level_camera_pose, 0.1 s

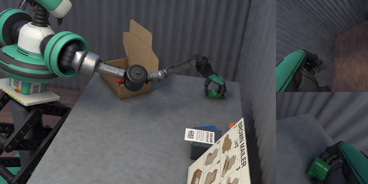R 416 929 1515, -1 100 1, 99 1 15, 40, tips 16 16 124, 21 71 126, 4 71 126, -13 71 121, -28 67 109. L -465 794 2013, 6 97 21, -94 13 -31, 40, tips 15 -19 125, 21 -75 125, 4 -74 125, -12 -75 121, -28 -77 109. Base. Camera 1727, 2 53 85, 100 -4 0
R604732629499600501599501515040t500500500i500500500m500500500r500500500l500500500 L384698753506597521406513469040t500500500i500500500m500500500r500500500l500500500 B500500500

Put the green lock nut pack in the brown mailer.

R600724628498600503598501521025t501519497i500489498m500495499r500498500
